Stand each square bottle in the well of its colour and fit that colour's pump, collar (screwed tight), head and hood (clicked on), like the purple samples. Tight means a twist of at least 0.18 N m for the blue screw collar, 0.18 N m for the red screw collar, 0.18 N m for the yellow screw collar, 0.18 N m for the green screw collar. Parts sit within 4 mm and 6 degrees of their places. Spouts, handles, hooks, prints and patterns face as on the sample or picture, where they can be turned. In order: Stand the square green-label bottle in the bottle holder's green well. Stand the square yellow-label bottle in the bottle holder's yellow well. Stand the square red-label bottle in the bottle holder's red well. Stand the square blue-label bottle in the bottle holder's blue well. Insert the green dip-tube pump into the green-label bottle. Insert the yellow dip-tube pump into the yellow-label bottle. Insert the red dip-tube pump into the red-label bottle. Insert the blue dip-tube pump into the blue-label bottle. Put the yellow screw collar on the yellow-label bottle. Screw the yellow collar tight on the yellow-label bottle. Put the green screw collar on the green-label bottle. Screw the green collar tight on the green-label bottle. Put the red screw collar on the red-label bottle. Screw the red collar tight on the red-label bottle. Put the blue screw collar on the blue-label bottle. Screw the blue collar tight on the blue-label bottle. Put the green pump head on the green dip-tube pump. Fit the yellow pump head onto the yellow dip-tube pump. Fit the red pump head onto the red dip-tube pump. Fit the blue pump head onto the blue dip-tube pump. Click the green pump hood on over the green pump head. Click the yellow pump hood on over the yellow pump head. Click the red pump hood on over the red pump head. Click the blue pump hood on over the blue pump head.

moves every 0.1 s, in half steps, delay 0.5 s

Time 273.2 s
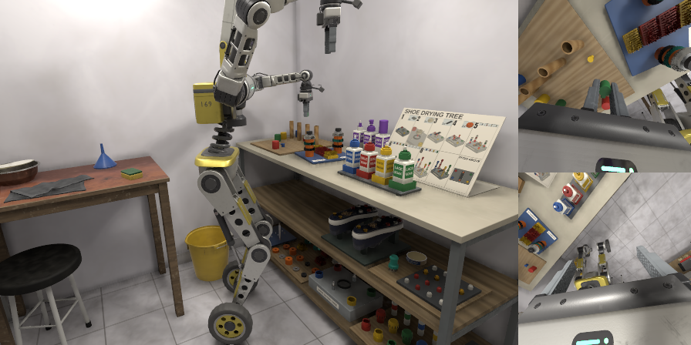C517 R560488545500600500490500401110e496455520 L568563713500600500457500410018e501516738

B500500414
B500500415
B500500416
B500500417
B500500419
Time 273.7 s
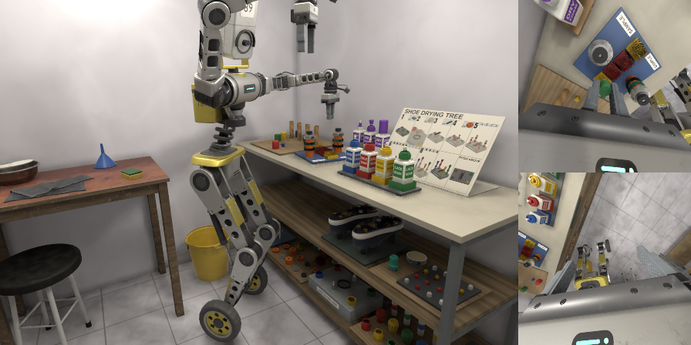C517 R533488517500600500457500410110e461456515 L596563673500600500430500429018e544516717

B500500422
B500500426
B500500429
B500500434
B500500439
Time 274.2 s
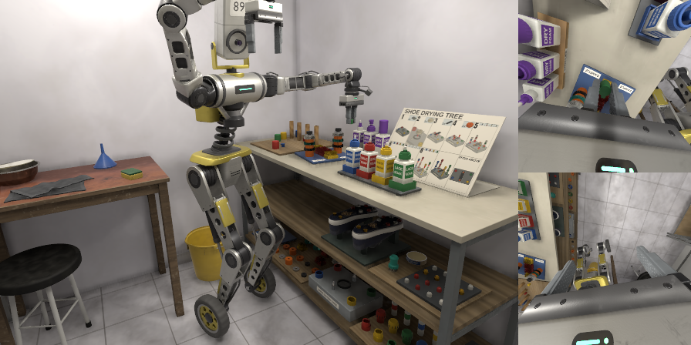C517 R500488501500600500432500427110e432456521 L608563630500600500411500454018e573516687

B500500444
B500500450
R503500499 B500500456
L501500503 B500500463
B500500470
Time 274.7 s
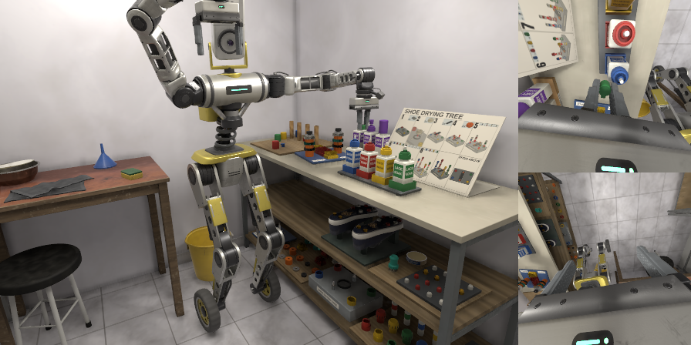C517 R470488495500600500415500448110e410456532 L608563592500600500402500479018e588516658

B500500477
B500500483
R502500501 L501500503 B500500491
hold
hold
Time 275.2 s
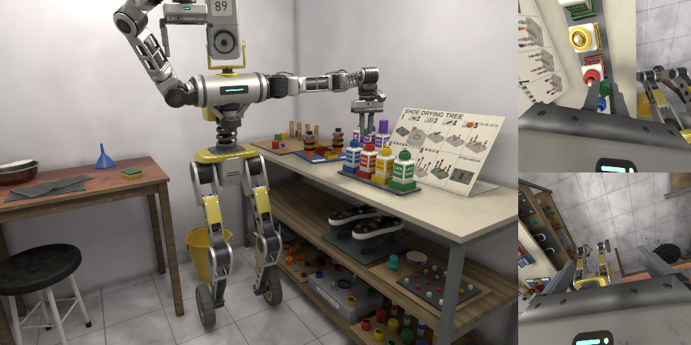C517 R451488496500600500407500463110e398456542 L603563568500600500400500496018e594516638

hold
hold
L507500495500484500500
L515500488500468500500
L519498485500462500500
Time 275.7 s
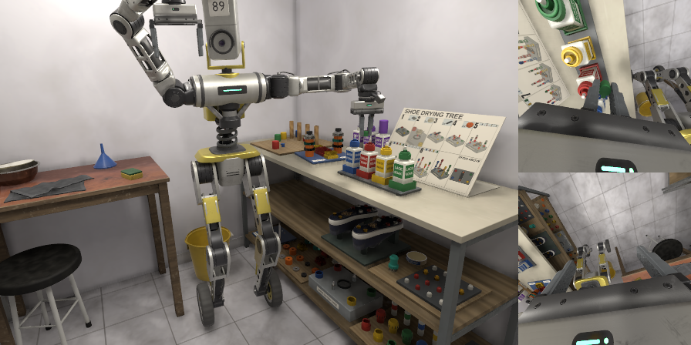C517 R446488497500600500406500466110e396455544 L601563563500600499400500500018e595516635

L519498485500462500500
L519500485501462498500
L517500484501462498500
L517498484500462500500
L519498485498462499500
